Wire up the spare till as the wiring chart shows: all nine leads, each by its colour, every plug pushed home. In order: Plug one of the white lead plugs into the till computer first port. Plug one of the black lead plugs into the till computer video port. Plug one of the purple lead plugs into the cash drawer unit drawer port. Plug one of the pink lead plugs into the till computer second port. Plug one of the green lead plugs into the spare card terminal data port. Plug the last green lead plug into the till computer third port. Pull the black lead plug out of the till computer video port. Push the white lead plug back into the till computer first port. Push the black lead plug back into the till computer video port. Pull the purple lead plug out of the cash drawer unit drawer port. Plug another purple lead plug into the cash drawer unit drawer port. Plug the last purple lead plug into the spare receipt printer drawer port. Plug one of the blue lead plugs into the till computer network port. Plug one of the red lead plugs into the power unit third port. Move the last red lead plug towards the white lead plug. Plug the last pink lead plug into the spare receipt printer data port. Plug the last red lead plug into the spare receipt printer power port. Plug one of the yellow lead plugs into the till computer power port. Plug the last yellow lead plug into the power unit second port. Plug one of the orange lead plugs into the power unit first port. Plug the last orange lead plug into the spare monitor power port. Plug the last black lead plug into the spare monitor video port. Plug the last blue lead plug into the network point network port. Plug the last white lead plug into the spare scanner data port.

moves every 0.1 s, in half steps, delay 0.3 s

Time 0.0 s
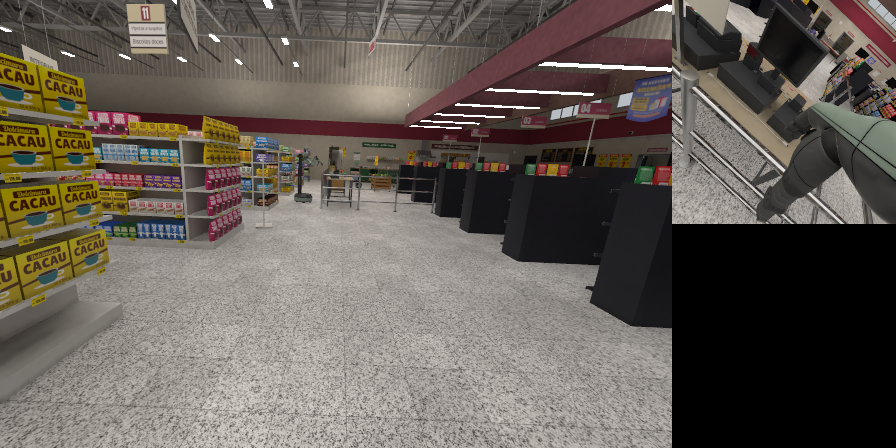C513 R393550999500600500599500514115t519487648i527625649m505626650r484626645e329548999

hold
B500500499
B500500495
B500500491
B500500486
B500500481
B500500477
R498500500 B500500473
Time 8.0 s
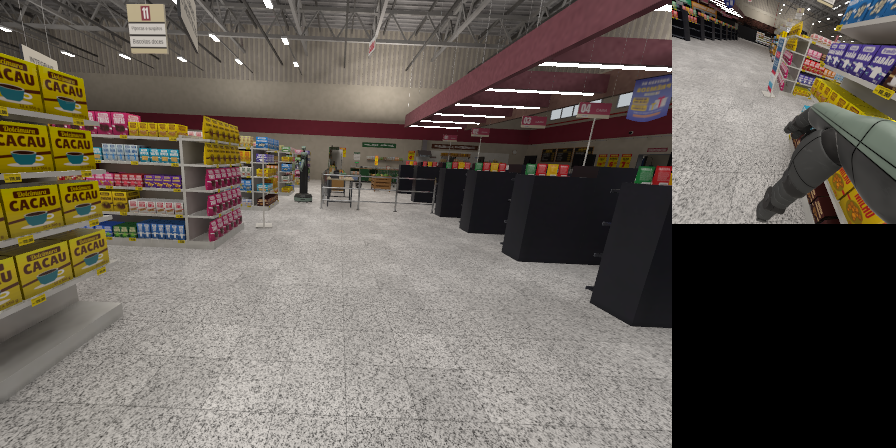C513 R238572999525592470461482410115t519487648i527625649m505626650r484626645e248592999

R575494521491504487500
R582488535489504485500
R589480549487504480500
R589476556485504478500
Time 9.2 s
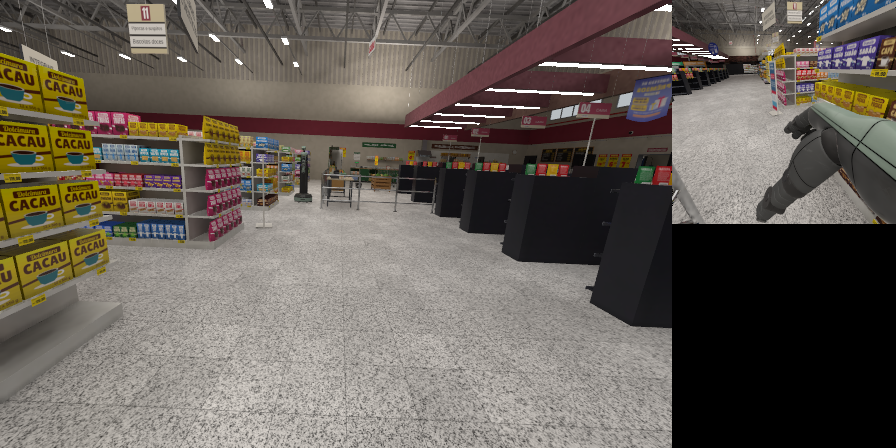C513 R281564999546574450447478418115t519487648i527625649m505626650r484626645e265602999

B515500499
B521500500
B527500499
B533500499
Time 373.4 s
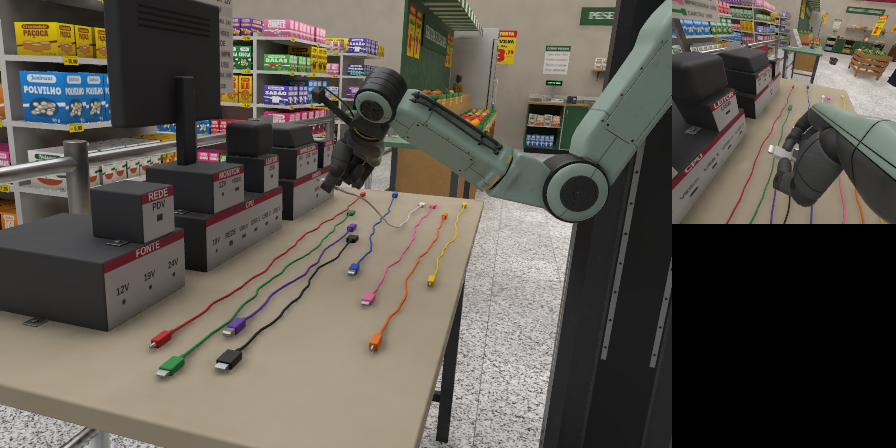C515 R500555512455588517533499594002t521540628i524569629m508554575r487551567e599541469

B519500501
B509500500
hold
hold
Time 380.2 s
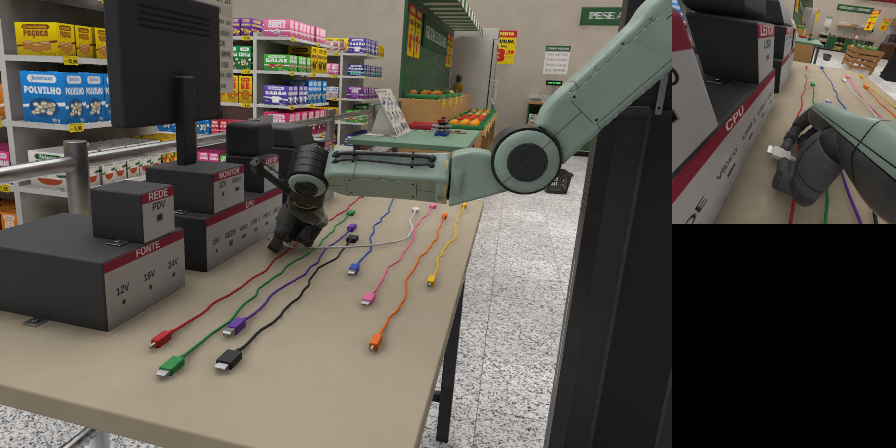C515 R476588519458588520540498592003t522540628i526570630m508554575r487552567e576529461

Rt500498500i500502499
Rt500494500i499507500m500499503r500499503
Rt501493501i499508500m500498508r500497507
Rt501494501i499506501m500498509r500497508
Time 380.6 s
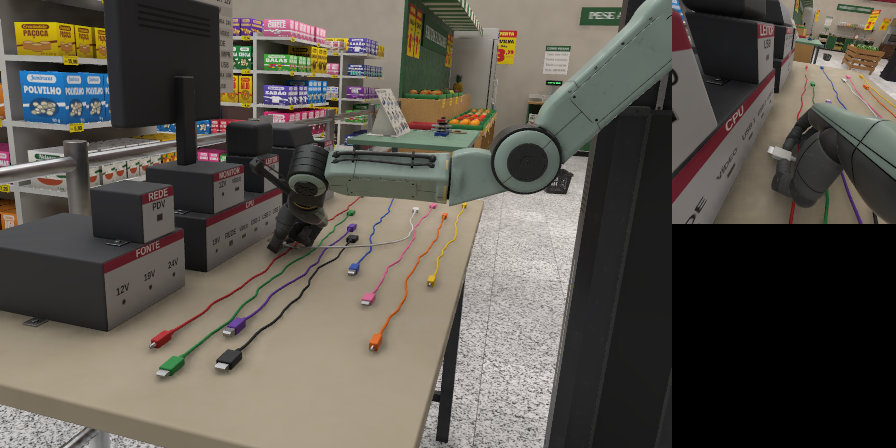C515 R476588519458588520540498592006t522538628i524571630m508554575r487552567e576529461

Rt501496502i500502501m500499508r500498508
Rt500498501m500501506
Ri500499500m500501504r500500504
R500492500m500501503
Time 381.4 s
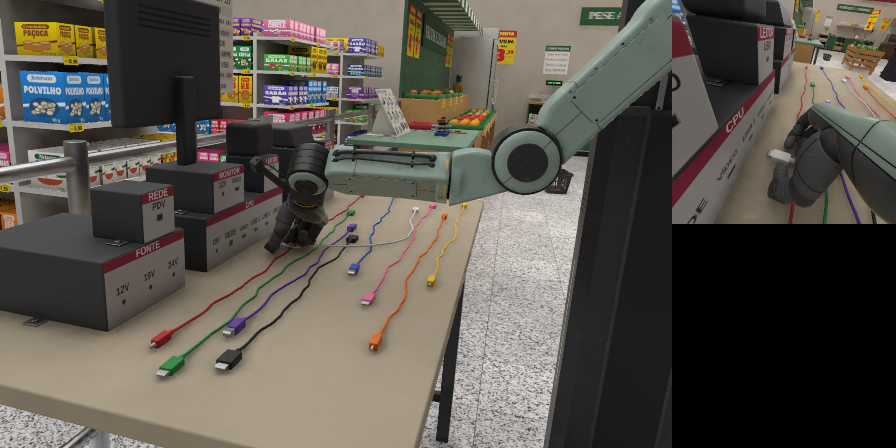C515 R476587519458588520540498592017t522530629i523579630m508552589r487548580e576529461

R549472484
R543482486
R518492493
R502500500
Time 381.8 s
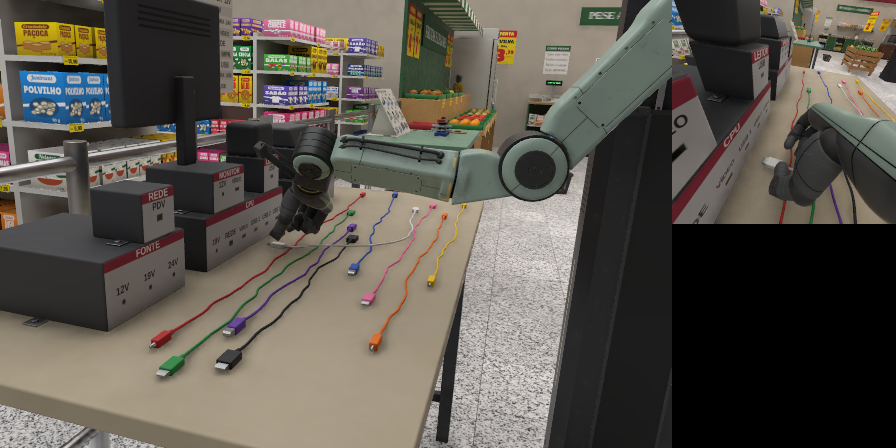C515 R480579518457588520540498592013t522533629i523579630m508553589r487548580e579531460

hold
hold
hold
hold
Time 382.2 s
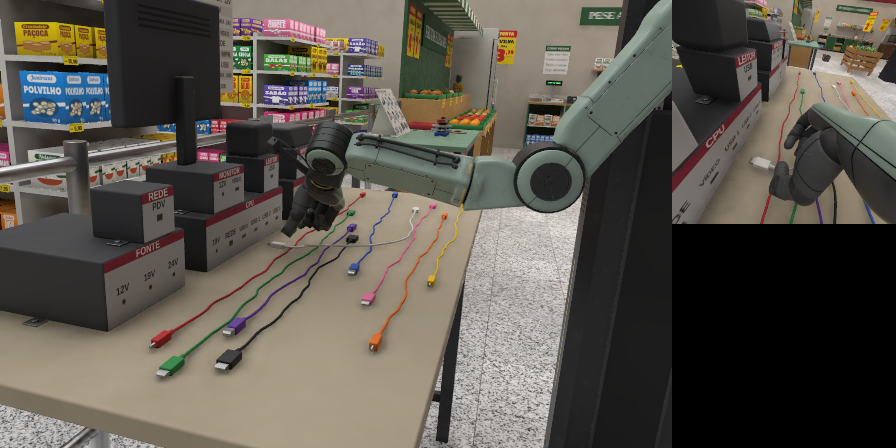C515 R484578517457588520540498592013t522534629i523579630m508553589r487548580e584536458

hold
hold
R482508503500504500500
R468518507500508500500
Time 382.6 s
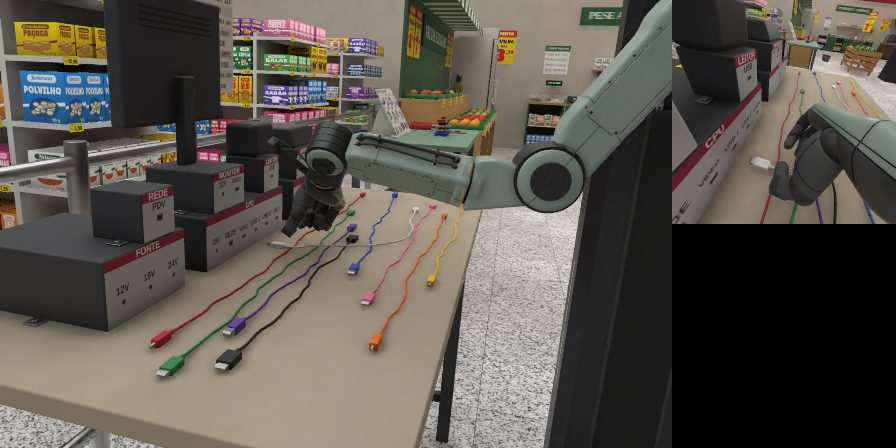C515 R484578517457588520540498592013t522534629i523579630m508553589r487548580e584535458

R468526507500510500500
R478530507500510500500
R486528505
R492524502500504500500
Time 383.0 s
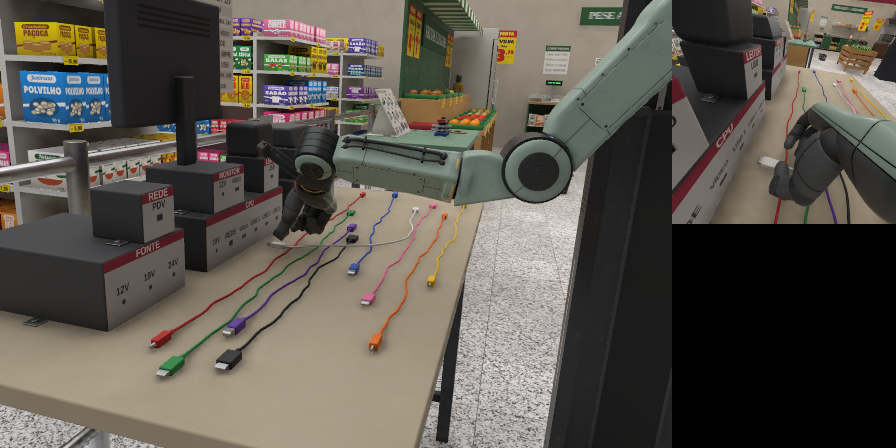C515 R480581518458588522544498590013t522534629i523579630m508553589r487548580e579532459

R498520500
R500516500
R500510500
hold
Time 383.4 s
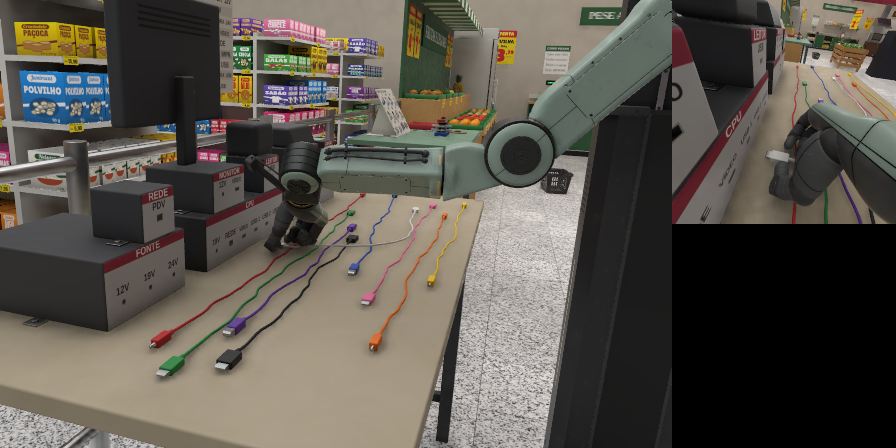C515 R477587519459588524548498588013t522534629i523579630m508553589r487548580e573527460

hold
R500506502500500500500t499498501
Rt499501500i500496500
Rt499503501i500495500
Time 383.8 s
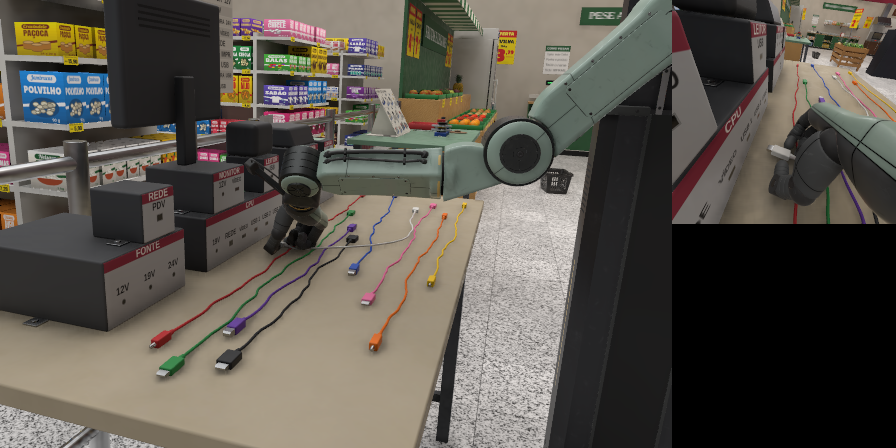C515 R477588518459588524548498588012t523535628i523579630m508553589r487548580e572526460

Ri501495500
Rt500503501i501495500
Rt499503500i500495500
Ri500495500
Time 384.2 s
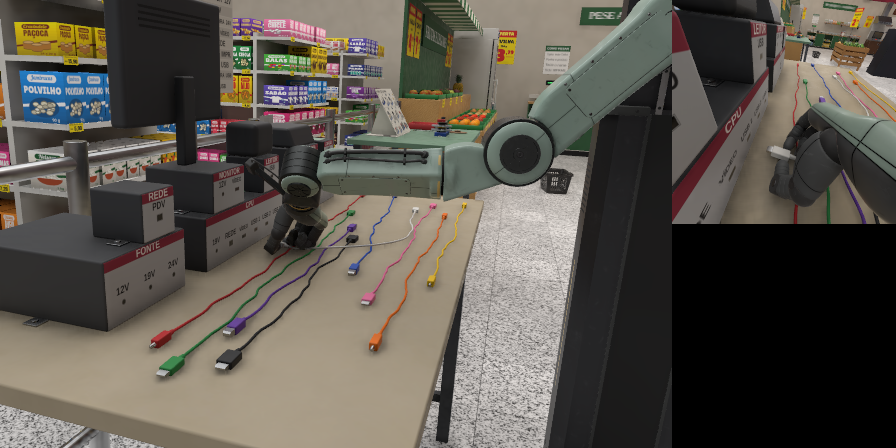C515 R477588518459588524548499588009t523536628i524575631m508553589r487548580e572526460

Rt500502499i501496498
Rt500511495i502488493m500500497r500500497
Rt502520491i504481489m500499496r500500496
R502506500t502521490i504481489
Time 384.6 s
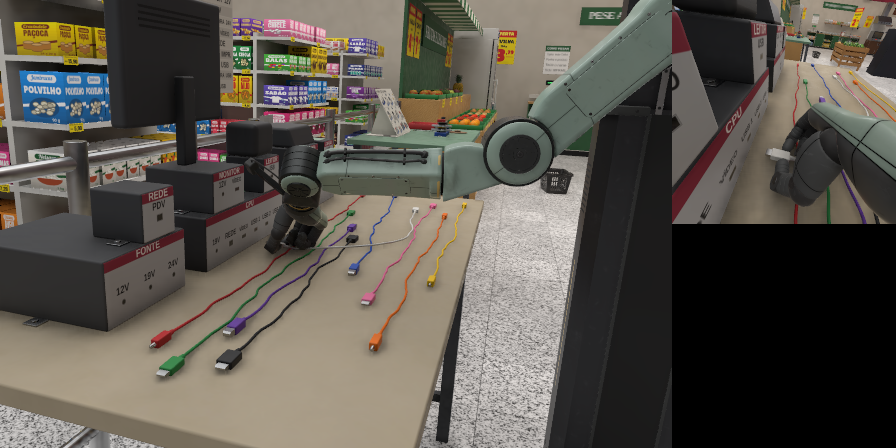C515 R477588519459588524548499588005t523537628i524571631m508553589r487548580e572526460

Rt502521490m500500496r500500497
Rt501522490i504481489m500500496r500500497
Rm500500496r500500497
Rt501522489m500500496r500501497
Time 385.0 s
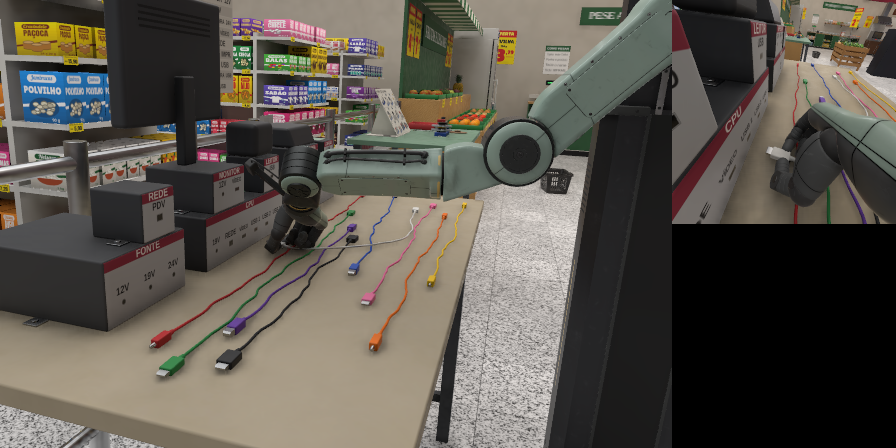C515 R477588518459588524548499588003t524539628i525569630m508552586r487548576e572526460

Ri504480488m500500496r500501497
hold
R502494502500498500500m500501497r500501497
R506472502500496500500
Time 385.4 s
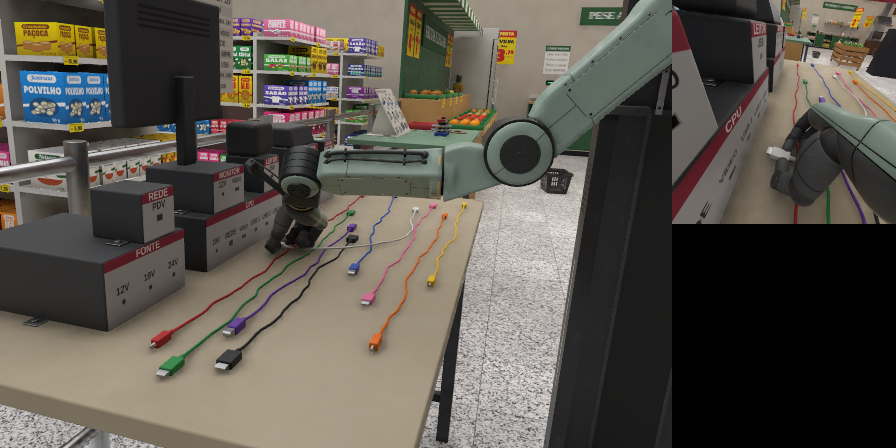C515 R477588518459588524548499588003t524539628i524569630m508552580r487549572e572526460

R514454501502490502500t502520490i504481489m500501498r500501498
R524448501502486502500t501516492i502485492m500501498r500501498
R514468505500486502500
R486502511500490502500t502518491i504483491r500501499
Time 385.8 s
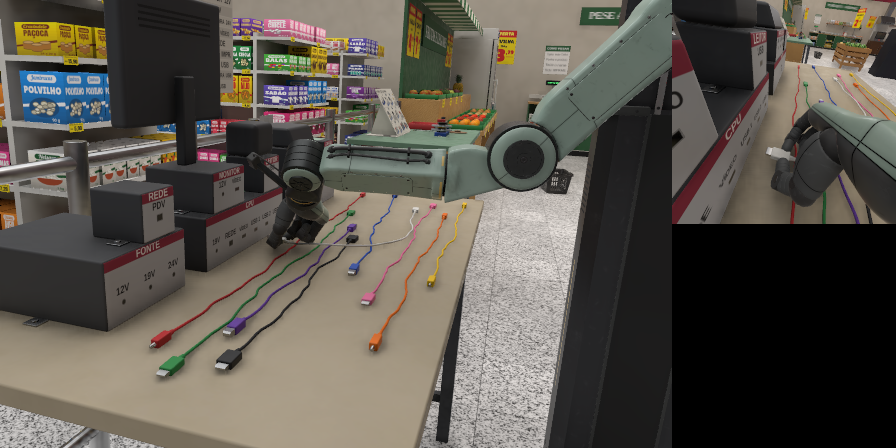C515 R477584519458588523546499589003t523539629i525569630m508553577r487550569e574528460

R474520511502494502500
R484512505t501514493i502487493
Rt501516492i503485492
hold
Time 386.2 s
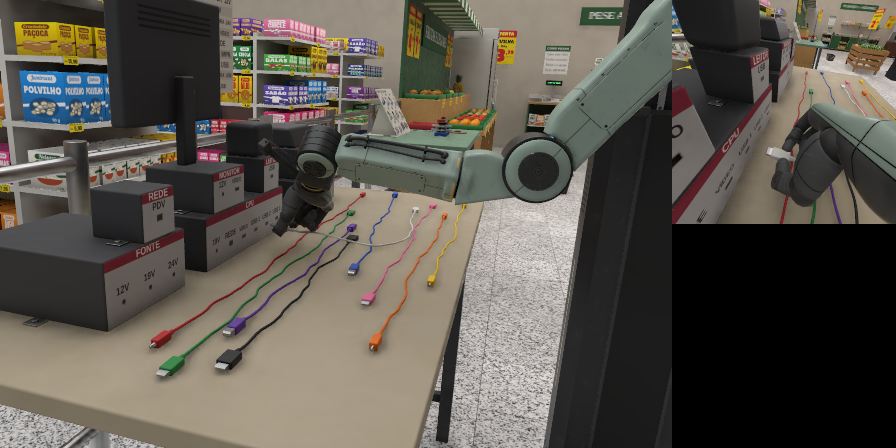C515 R478580520455587519537499593003t523539629i524569630m508554575r487551567e580532460

R502498500t501511495i502489495r500501499
Ri502490495
hold
Rr500499501
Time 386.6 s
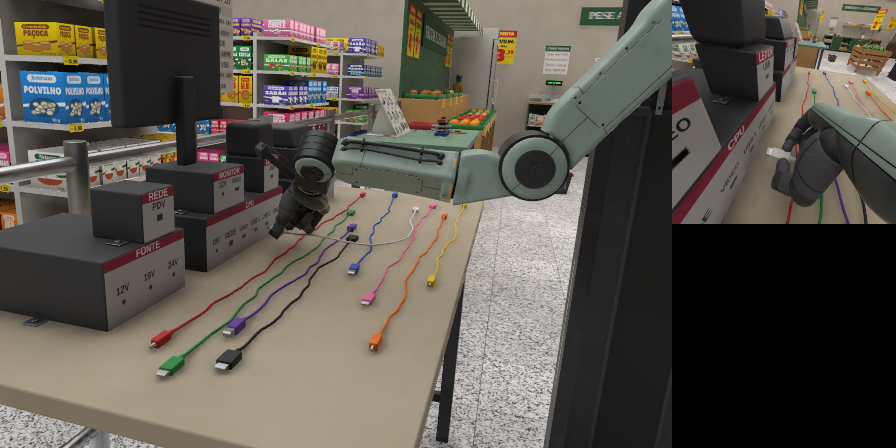C515 R477581520454587519537499593003t522539629i524569631m508554575r487552567e579531461

hold
R494502504496500496500
R482508509492500492500
R478508509492500492500t501512495i502489495m500500501
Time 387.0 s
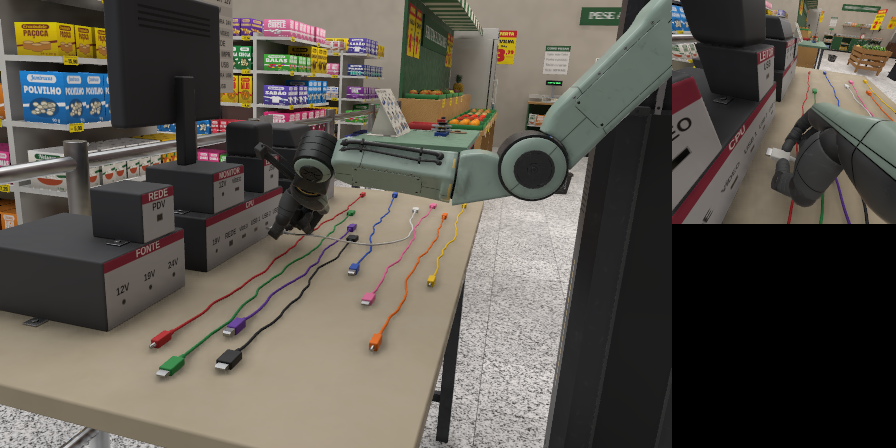C515 R476581520454587519537499593004t522539629i525569631m508554575r487552567e579531461

R482502507494500494500t501513494i502488494
R486498505t502515493i503486493
R490498504t501513494i502488494
R492500502t501512495i501489495m500500499
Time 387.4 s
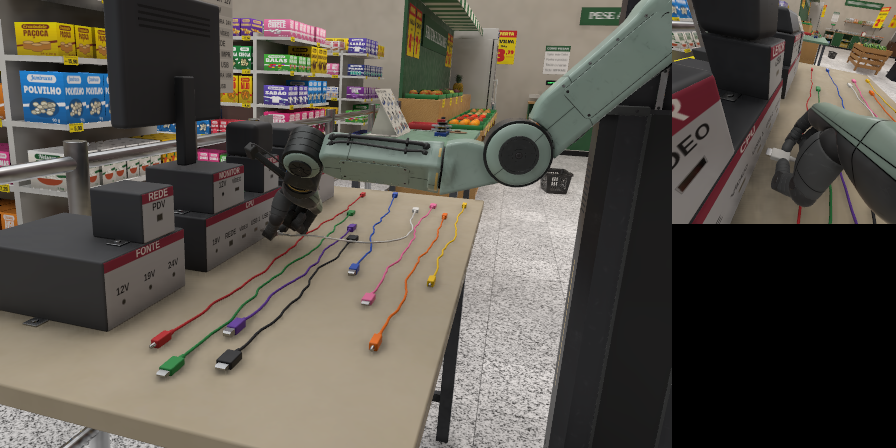C515 R473582522458590515537502593004t522539629i525569631m508554575r487552567e573527463

R492500502
R492498502
R492498502
Rt502514494i502488493m500500501
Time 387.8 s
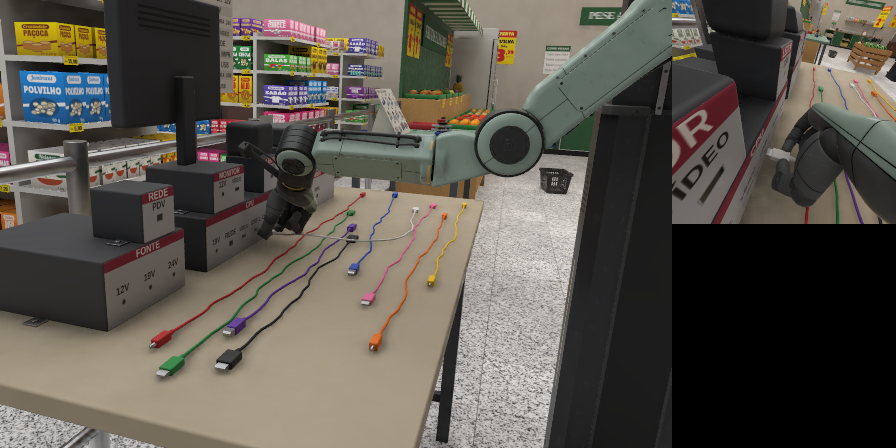C515 R471582522459590514537502593004t522539629i524569631m508554575r487552567e570523464

Rt503516493i503485492
Rt504518491i504484490
Rt504520490i504482489
R496500500t505523488i505479487
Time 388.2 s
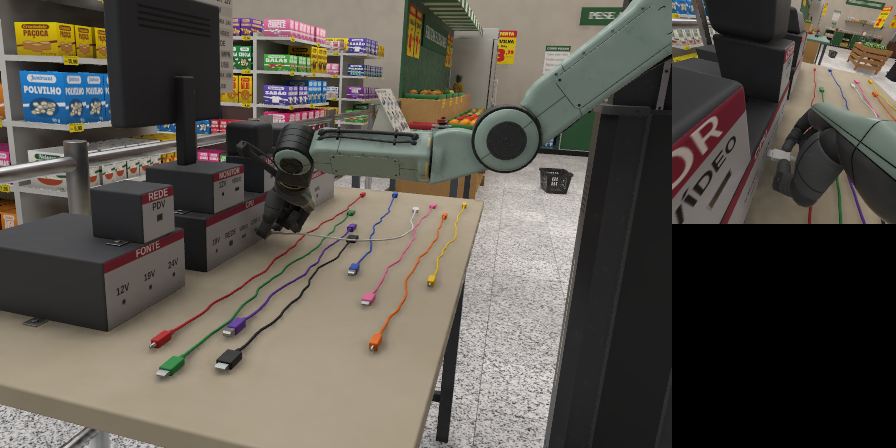C515 R470582523459590514537502593004t520539629i524569631m508554575r487552567e568522464

R500500498
R506500498
R508500500
R506500504t503519490i504483490m500500499r500501499
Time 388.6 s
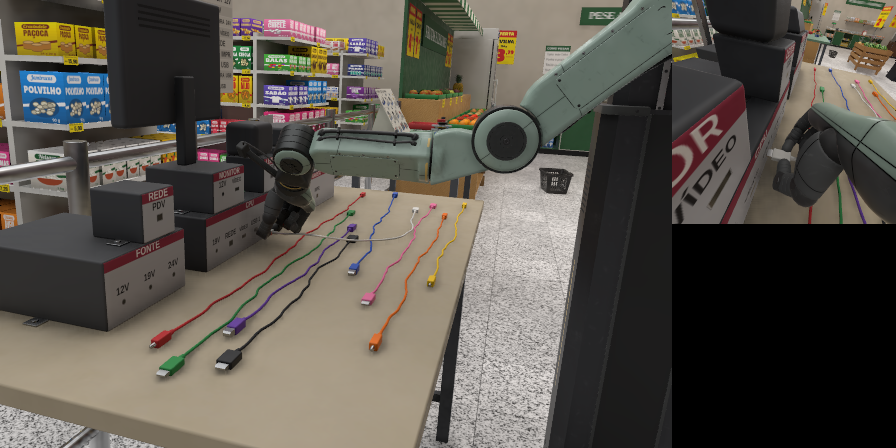C515 R470582523459590514537502593003t521539629i524569631m508554576r487552567e569522464

R502498504t502514493i503487493m500501498
R498498504t502512495i502489495
R496500502
R496500502m500500501
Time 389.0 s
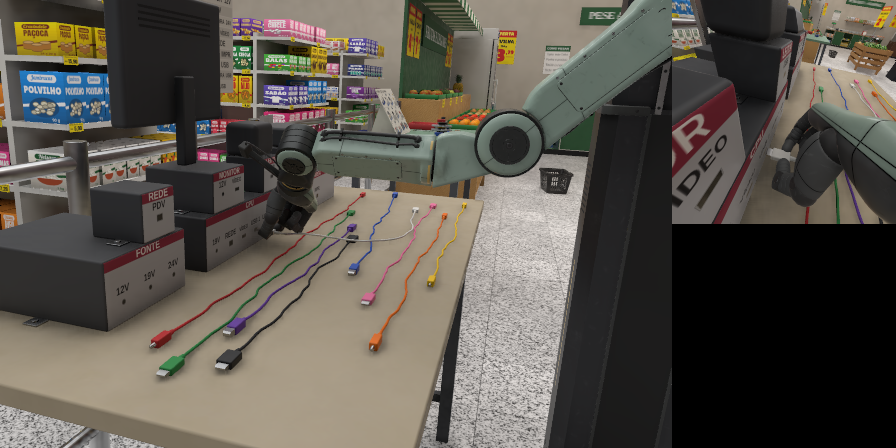C515 R471582523459590514537502593003t522539629i524568631m508554575r487552567e570523464

R496500500
R494498502m500499501r500499501
Rt503515493i503486493
Rt503517492i503484491
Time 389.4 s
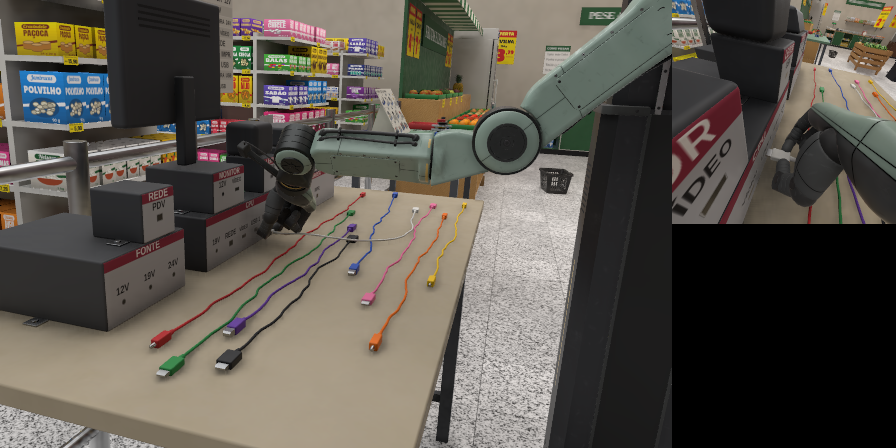C515 R470582523459590514537502593004t521539629i524569631m508555575r487552566e569522465

R496500500t503519490i503482489
Rt504521489i502480488
Rt504523487i501478486
R496498498498504502500
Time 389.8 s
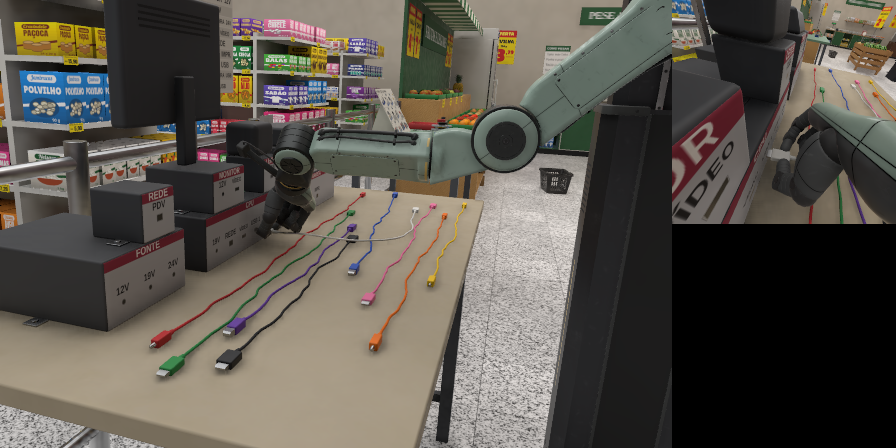C515 R470582524459590514537502593003t521539629i528569631m508554575r487552567e569522465

R494498498498506504500
R492496498498506506500
R490494498498508506500
R490494498498506504500
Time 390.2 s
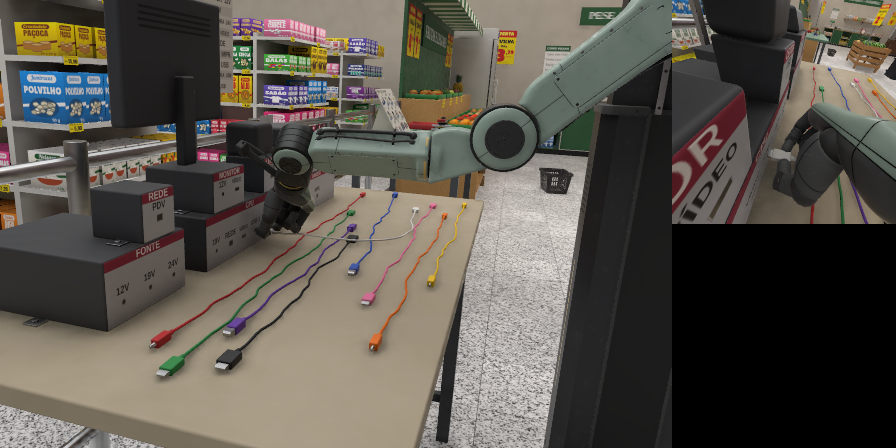C515 R470582523458590515539503592003t520539629i525568631m508554575r487552567e568521465

R488494501
R488496503
R488496503
R486494501
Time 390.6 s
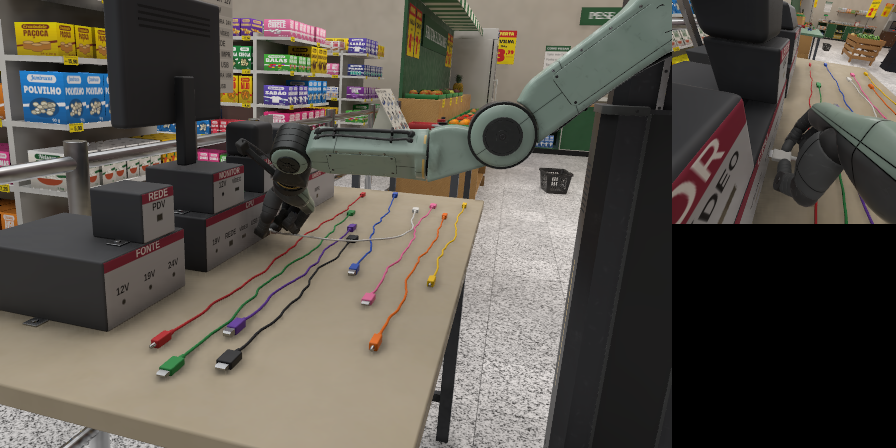C515 R469582523456589515543505590003t520539629i524568631m508554575r487552567e567520465

R484494503
R484496503
R484496503
R482494503
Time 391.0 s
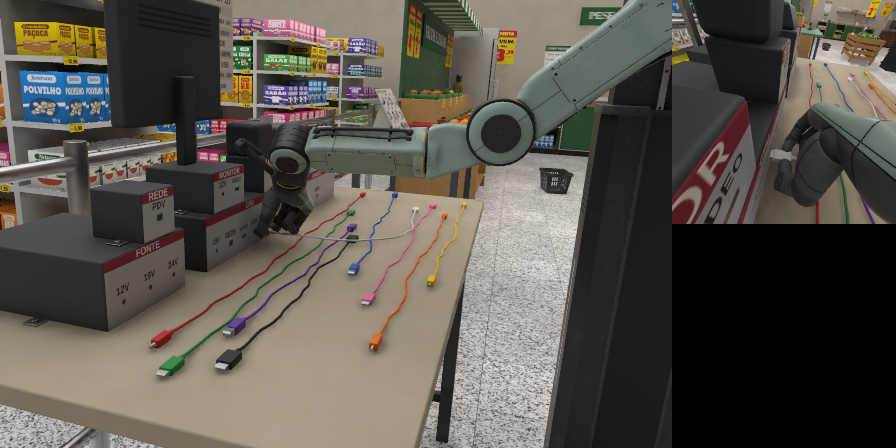C515 R469582523457589515543505590003t519540629i524569631m508554575r487552567e566519465

R480494503
hold
hold
R492496500
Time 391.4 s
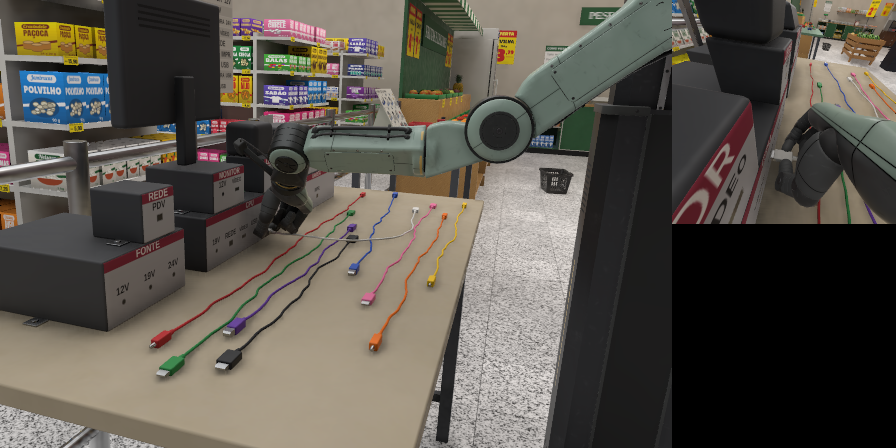C515 R468582524456589515543506590002t518540628i524569631m508554575r487552567e565518465

R496496498t507518491i504483489m500500502r500500502
R498496498t505507496i501496495m500499507r500498506
R498494498t504495501i499509499m500496510r500497509
R500486498t503492501i498512500m500498510r500499506
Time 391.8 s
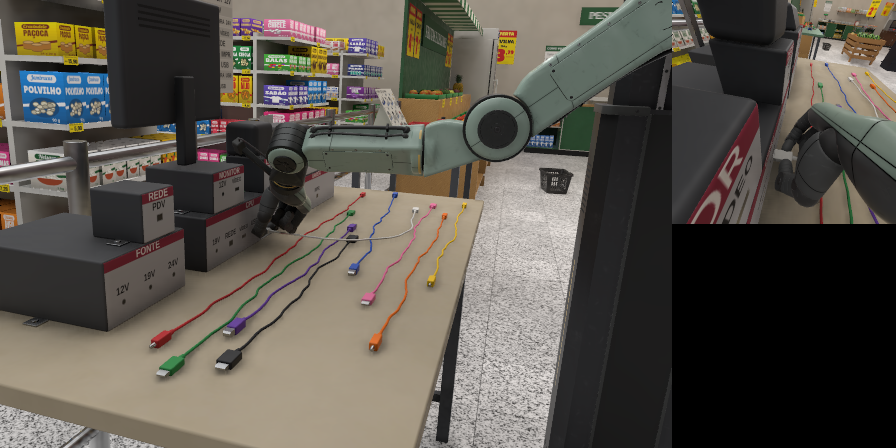C515 R467582524456589515543506590002t518540628i524568631m508554575r487552567e565518465

R504478498t503491501i499512500m499501508r500499507
R516470495t501495500i499506500m499502505
R524462491500498500500i500501500
R531460477500492500500t500501500
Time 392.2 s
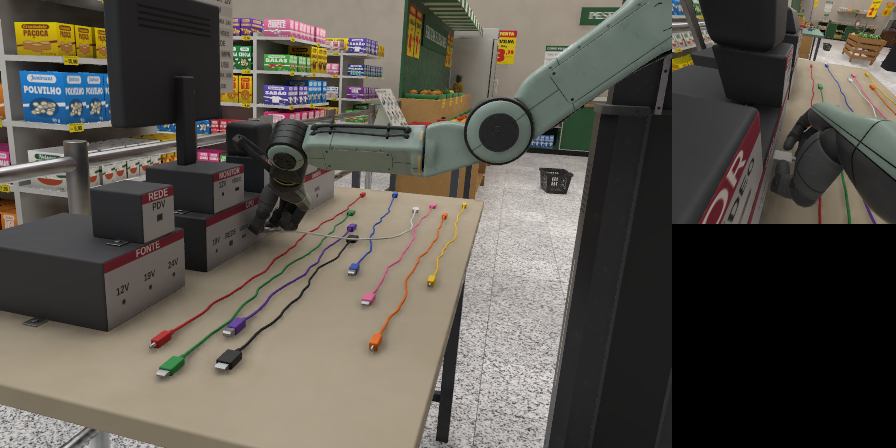C515 R467580523456588515543506590011t522534629i523578630m508551586r487549576e566519465

R533460465500486500500
R532464457502482500500i500499500
R526468441502474500500
R521470425500468498500
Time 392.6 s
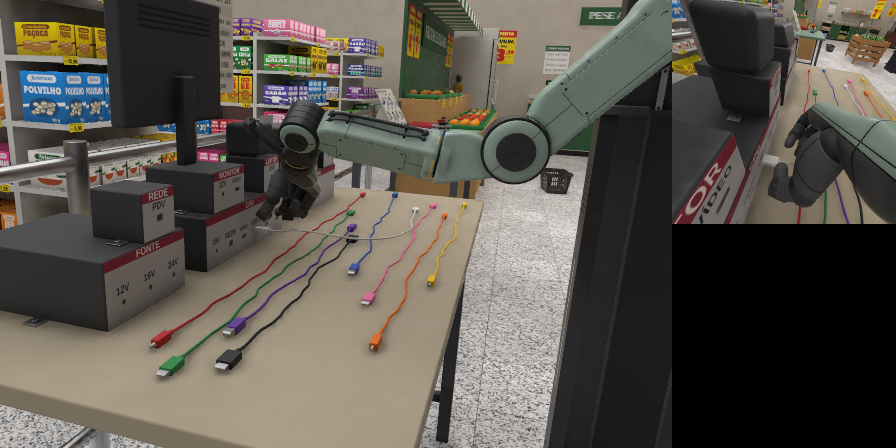C515 R473571520455588513539506592016t523532629i523581630m507553590r487548580e572526463

R517474417500466498500
R512480415502464500500
R508484414502462500500
R504486414500464500500
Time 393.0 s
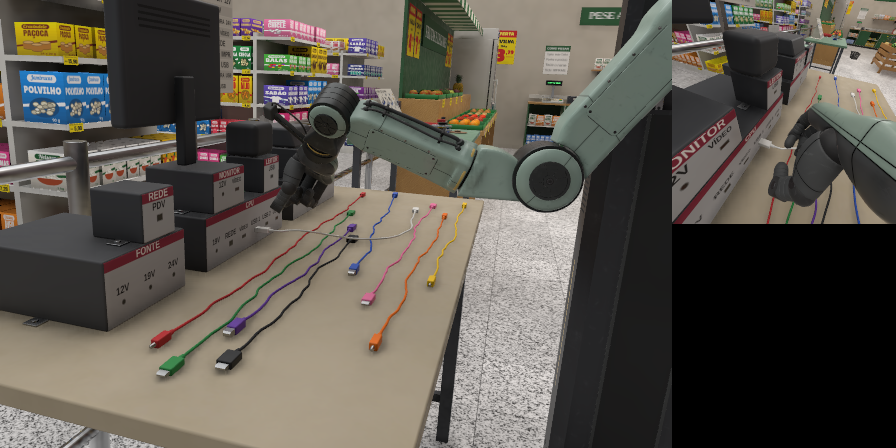C515 R478564505454588505519505598016t523532629i523581630m507553590r487548580e583535458

R502490414500464500500
R500492414500462500500
R498494414500464500500
R498496414500464500500
